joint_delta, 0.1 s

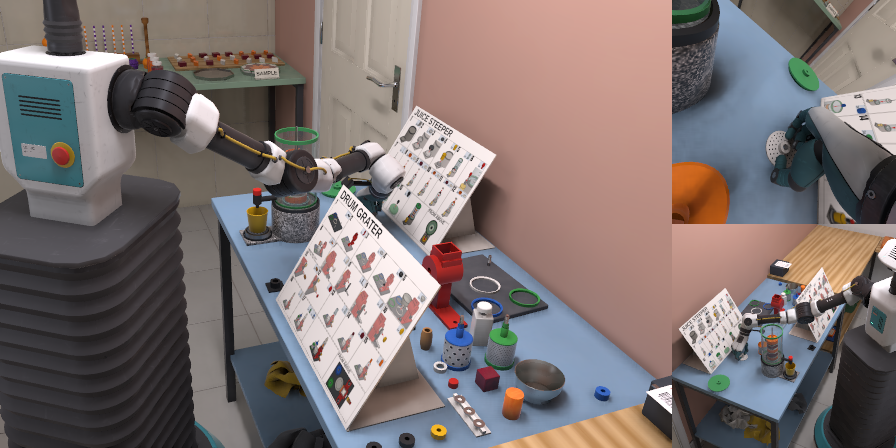R joints 43 33 42 56 -67 -61, 558 -480 -2, 0 0 -100, 87 50 0, 15, tips 17 25 106, 17 68 107, 6 43 74, -10 40 66, -22 39 60. Torso joints 331. Base. Camera -1059 -759 822, 87 19 -45, 24 -97 4

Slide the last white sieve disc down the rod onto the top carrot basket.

R500500498499501499493t500505500i500496501m500501500r500500500l500501500
